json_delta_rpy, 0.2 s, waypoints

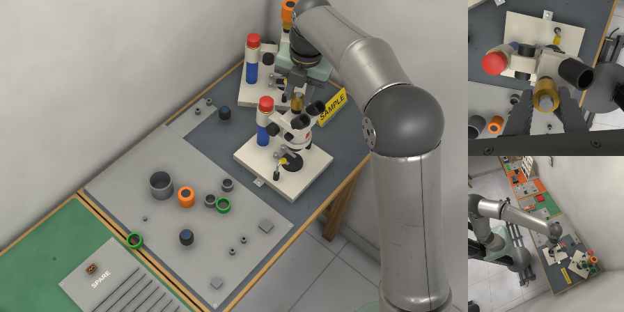R 500 -287 263, 0 0 -100, -96 -29 0, 28. Base. Camera 113 361 1118, 37 -42 -83, -74 -67 1

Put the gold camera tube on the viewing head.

{"arm": {"position": {"x": 0.1, "y": 0.1, "z": -0.5}, "rotation": {"roll": 0.0, "pitch": 0.0, "yaw": -29.1}, "grip": 0.00}, "base": {"forward": 0.0, "left": -0.1, "turn_left": 0.0}}
